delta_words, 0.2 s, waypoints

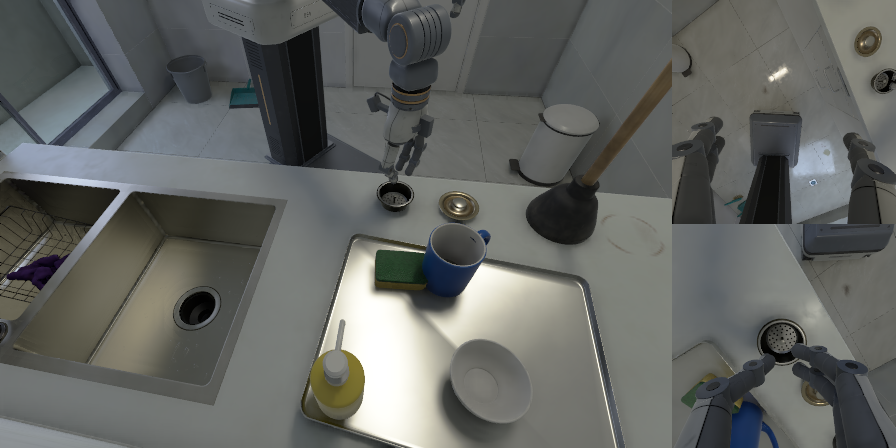R 105 435 476, 0 100 0, 67 0 74, 17, tips 0 -18 146, 12 16 147, -12 16 147. L 266 234 752, 0 100 0, -68 0 -73, 126, tips 0 75 145, 12 -74 147, -12 -74 147. Camera 679, -3 78 62, 100 4 0

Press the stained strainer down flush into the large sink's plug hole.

R right 0 open 1t500501500i500500500m500500500 L right 0
